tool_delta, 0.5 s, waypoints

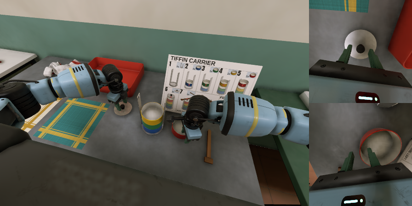R 144 523 239, 0 100 0, -10 0 99, 41. L -184 523 425, -1 100 0, 41 0 91, 50. Base. Head 14 50. Camera 563, 0 77 64, 100 0 0

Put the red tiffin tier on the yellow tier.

R501500507 L500500517 B500500500 E500500
